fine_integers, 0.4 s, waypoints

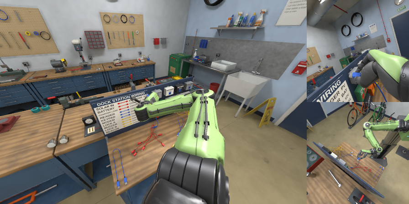R 422 -574 437, 67 -58 -46, -47 -81 35, 2, tips 12 35 123, 16 60 124, 7 45 63, -10 43 56. Base. Head -60 36. Camera 94 -76 814, 41 -70 -58, -86 -50 0
42180,-57436,43717,22674,-3573,11864,222,1177,3516,12267,1592,5967,12438,660,4509,6263,-1006,4290,5578,0,0,0,-10440,6200

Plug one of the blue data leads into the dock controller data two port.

42186,-57046,43359,22837,-3491,11805,0,1605,5742,11344,2018,3648,11367,656,4517,6265,-1004,4255,5645,-2,0,-1,-10434,6199
